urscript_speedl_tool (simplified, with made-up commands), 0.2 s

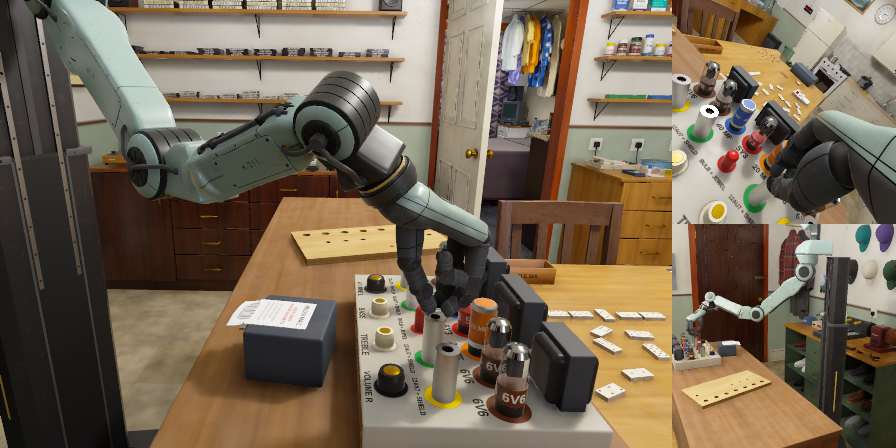R 128 249 508, 5 100 1, 97 -5 25, 0, tips 20 48 148, 31 67 150, 8 68 149, -13 50 72. Base. Camera 388, 0 29 96, 100 -1 0

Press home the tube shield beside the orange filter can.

speedl(in_tool([0.000, 0.002, -0.004, 0.00, 0.00, 0.00]), a=5)
rq_move(177)
set_thumb([0.000, -0.046, 0.002])
set_index([0.002, 0.037, -0.001])
set_middle([-0.002, 0.028, 0.001])
set_ring([0.000, -0.003, 0.019])
set_base([0.000, 0.000, 0.00])
